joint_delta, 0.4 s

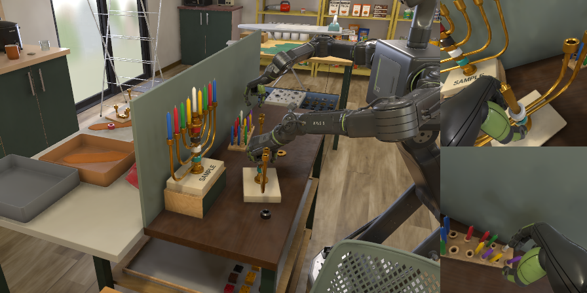R joints 80 67 -86 113 -131 75 -97, 504 -336 970, 3 7 -100, 86 -50 -1, 37, tips 15 21 124, 24 73 125, 7 73 126, -10 41 66, -22 39 59. L joints 93 47 -111 102 70 -30 60, 525 110 937, -11 -37 -92, -97 26 1, 37, tips 15 -11 124, 15 -82 125, 7 -43 73, -10 -41 62, -22 -40 57. Torso joints 450. Base. Camera 692 1225 1542, -2 -89 -45, -100 2 0

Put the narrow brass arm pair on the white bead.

R513501485501503497503501t500500500i500500500m500500500r500500500l500500500 L559506487521524471530501t500500500i500499500m499500502r500500503l500500501 B500500500
